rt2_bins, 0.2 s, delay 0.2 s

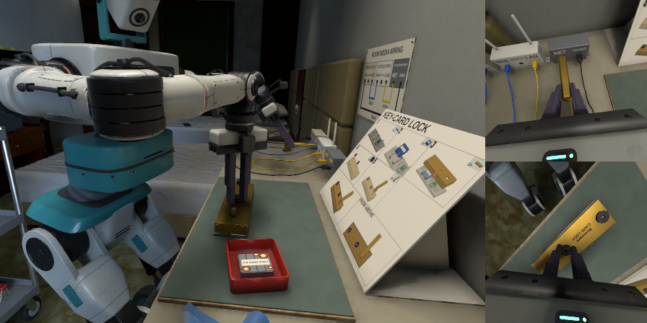R 389 -19 58, 0 0 -100, 62 79 0, 24. L 435 401 104, 55 14 -82, 26 -97 0, 21. Base. Camera 609 -606 344, -32 90 -30, 94 35 4

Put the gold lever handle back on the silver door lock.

0 128 128 128 130 128 42 226 128 128 128 128 128 128 232 128 128 128
